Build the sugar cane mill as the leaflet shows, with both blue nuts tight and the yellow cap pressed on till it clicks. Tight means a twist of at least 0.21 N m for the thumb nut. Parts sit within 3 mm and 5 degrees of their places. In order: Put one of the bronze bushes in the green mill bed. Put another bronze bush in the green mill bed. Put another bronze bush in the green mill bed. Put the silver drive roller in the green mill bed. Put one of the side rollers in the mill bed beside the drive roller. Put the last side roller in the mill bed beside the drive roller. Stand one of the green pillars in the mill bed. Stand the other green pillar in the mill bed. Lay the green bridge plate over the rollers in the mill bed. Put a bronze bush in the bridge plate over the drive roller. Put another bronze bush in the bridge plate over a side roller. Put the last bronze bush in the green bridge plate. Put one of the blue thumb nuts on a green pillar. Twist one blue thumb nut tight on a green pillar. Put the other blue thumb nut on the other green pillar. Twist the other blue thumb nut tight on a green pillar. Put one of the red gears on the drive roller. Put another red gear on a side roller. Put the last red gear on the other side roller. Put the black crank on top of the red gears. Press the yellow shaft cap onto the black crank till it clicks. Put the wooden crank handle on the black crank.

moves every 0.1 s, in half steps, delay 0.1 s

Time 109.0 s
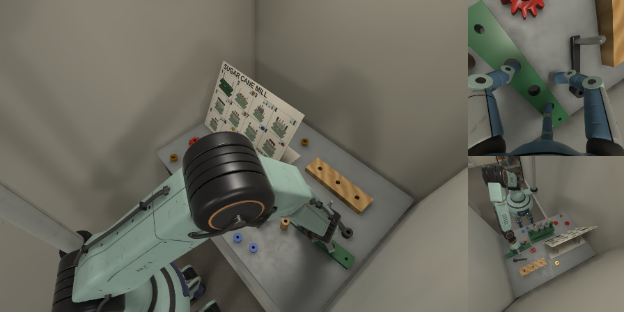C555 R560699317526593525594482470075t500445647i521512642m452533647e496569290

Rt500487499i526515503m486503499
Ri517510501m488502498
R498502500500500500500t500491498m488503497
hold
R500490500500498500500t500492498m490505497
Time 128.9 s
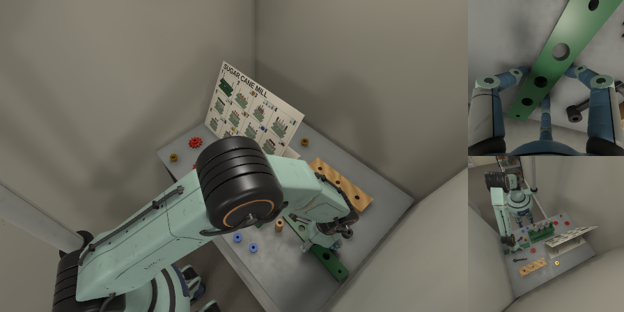C555 R555702307500600500582500557067t500459647i536521647m464521647e499574293

Rt500511496i488492495m511492495
Rt500521492i478485489m522485489
Rt500526490i474482487m525483487
Rt500526490i483483491m517484491
Rt500531488i489482493m511482493
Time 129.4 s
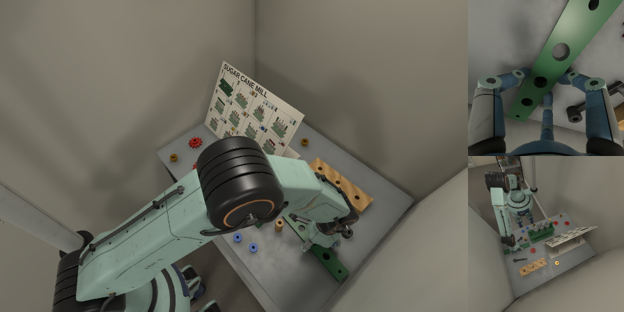C555 R555702307500600500582500557042t500463646i518517642m482517642e499574293

Rt500528490i493481495m508481495
Ri494480495m507480495
Ri495480494m505480494
Rt500526491i497481495m503481495
R500484500t500525492i500482496m499482496
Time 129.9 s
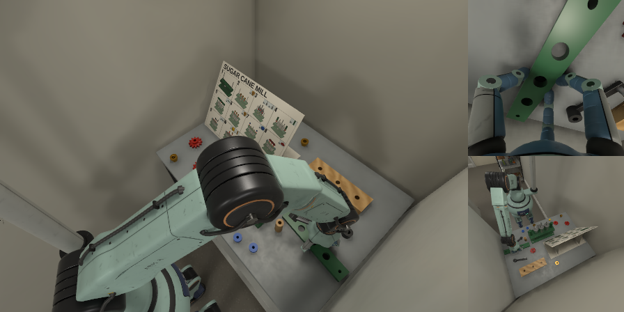C555 R555702307500600500582500557040t500463646i517516643m484516643e499574293

R500454500t500524492i502482497m497482497
R498420502t500524492i504483497m496483497
R496396506500498500500i505484498m495484498
R492388510
R488388516500498502500t500527491i504484497m496483497
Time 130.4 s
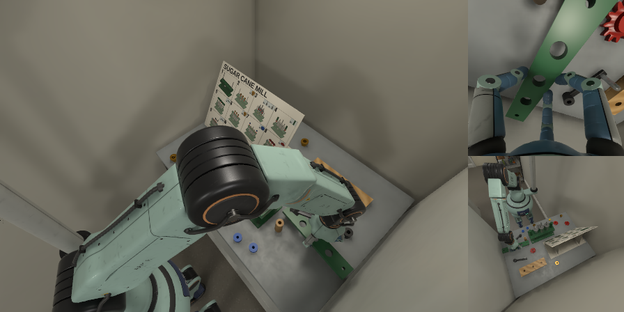C555 R555687308501600500582499557040t500460647i518514643m483514643e493565291

R482394524500498502500
R474398534498496500500
R464406544
R455418556500498502500t500528490i503483497m497483497
R449426565
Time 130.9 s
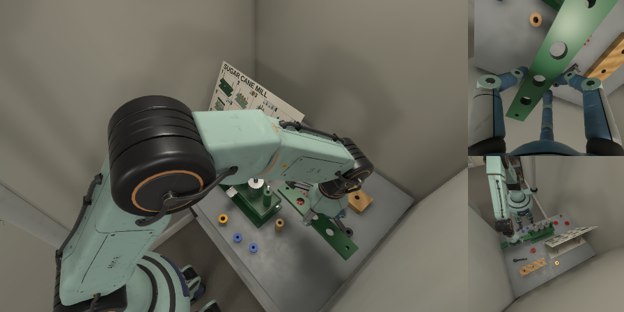C555 R548659316501600500581499559040t500460647i518514643m483514643e478552290

R445430567500498502500
R441432565500496500500
R437436563
R431440563502498502500
R427450563502498502500
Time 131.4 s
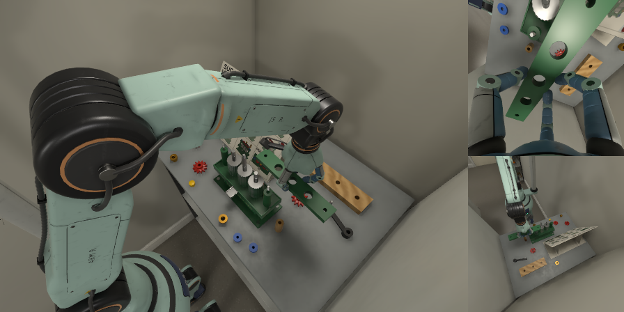C555 R533640333501600500579499561040t500460647i518514643m483514643e463544292

R421462561500498502500
R413474561500498502500
R411484557
R417496551500498502500
R438510539
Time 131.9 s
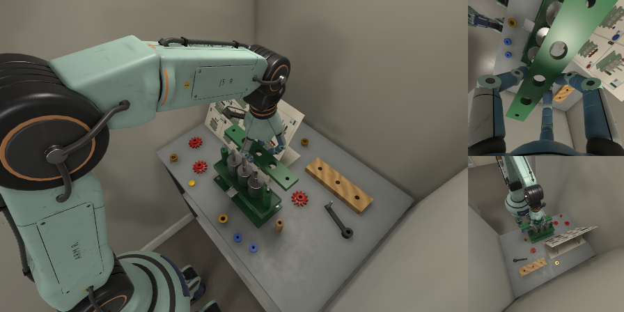C555 R510631350501600500578499562040t500460647i518514643m483514643e452540293

R466526520502498502500
R488524506t500527491i488489492m512489492
R498510500
R500500500500500500500
Rt500525492i491487494m509487494
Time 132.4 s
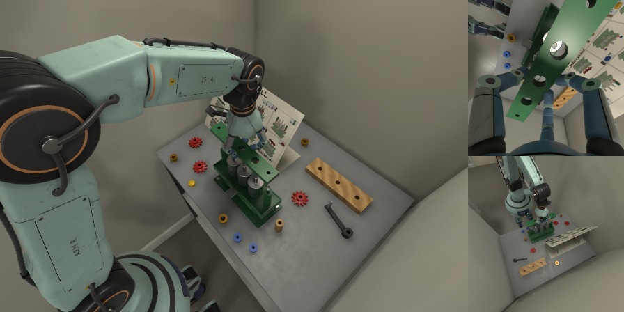C555 R502636355501600501578499563039t500461647i516515642m485515642e449539294

Ri493487495m507486495
R502506498498500502500i494487496m506486496
R506518496494502506500
R506526498494502506500t500523493i495487496m505486495
R504528500498502504500i496487496m504486495
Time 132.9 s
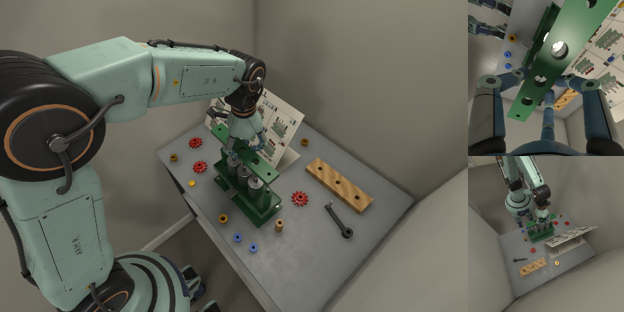C555 R502638355499600499578502563038t500462647i515516642m486516643e451540296

R500528498t500522494i497487497m503487496
R498528498t500521494i498488497m502487497
R498530500
R500530500i498488497m501488497
R500520500t500521494i499488497
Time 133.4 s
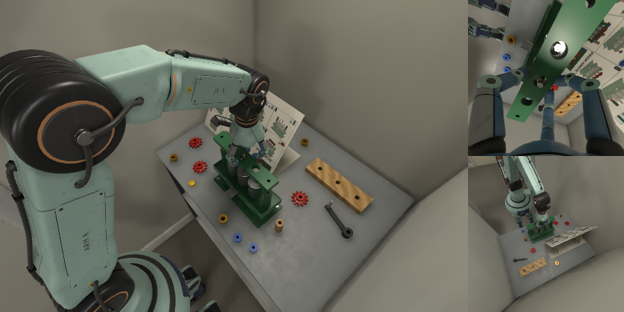C555 R502647355497600498578504562038t500461647i515515643m485515643e454543299

Rm500488497
Ri500489497
Ri500489498
hold
R500500500i499488497m501487497
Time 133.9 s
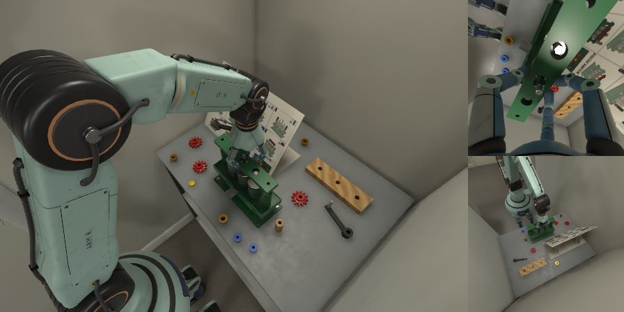C555 R502649355497600498578504562039t500461647i515515643m485515643e455543300

R500502500500498500500
R500504502
R500504502
R500502500
R500502500
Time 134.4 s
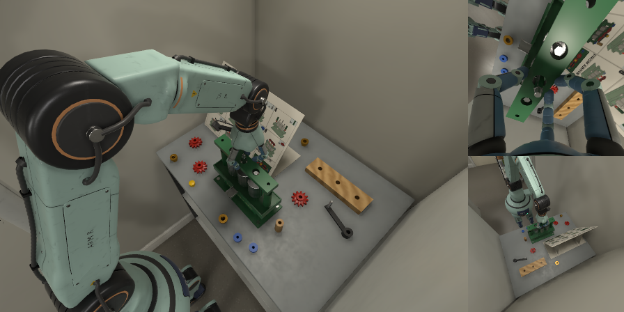C555 R502651355497600498578504563039t500461647i515515642m485515643e455544300

Rt500522493i500488497m500487497
R498500498
R498500498
R500500498i495491496m506491496
R502502500t500523493i494491496m506490496
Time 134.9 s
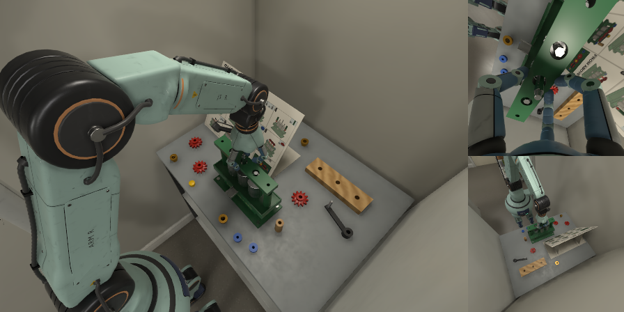C555 R502652355497600498578503563039t500461647i515515642m485515642e456544301

R502502500i494490496
R500504500
R498506500t500521494i496489497
R500508500m504489497
R500510500
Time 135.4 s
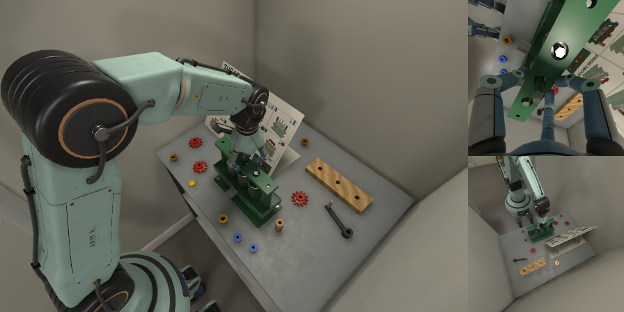C555 R502653355497600498578504563038t500462647i515516642m486516642e456544301

R500510500
R500508500t500519494i497490497m503490497
R500508500i498490497m502490497
R500508500t500519495i498491498
R500510500i499491498
